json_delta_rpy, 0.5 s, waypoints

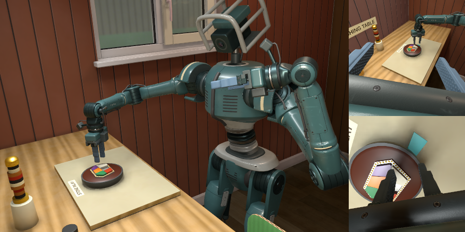R 509 -330 93, 1 0 -100, -77 -63 -1, 40. L 345 242 454, 41 -89 -22, -90 -36 -24, 110. Base. Camera 962 839 649, -56 -77 -31, -79 61 -6

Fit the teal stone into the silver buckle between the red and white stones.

{"right": {"position": {"x": -3.6, "y": -45.2, "z": -12.8}, "rotation": {"roll": 0.1, "pitch": 0.1, "yaw": -34.2}}, "left": {"position": {"x": 0.0, "y": 0.1, "z": 0.0}}, "base": {"forward": -0.1, "left": -0.1, "turn_left": 0.0}}
